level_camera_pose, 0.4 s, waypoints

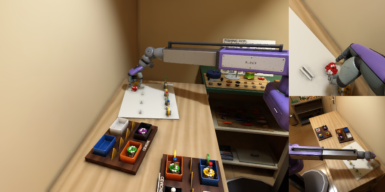R -61 550 1222, 0 100 0, -98 0 -18, 25, tips 15 17 122, 15 78 123, 6 36 87, -8 32 78, -18 32 70. Base. Camera 599, 0 46 89, 100 -1 0
R485637555500600500402500482025t500500500i500500500m500500500r500500500l500500500 B500500500

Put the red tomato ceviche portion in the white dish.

R485642555500600500402500482018t500507500i500498500m500500499
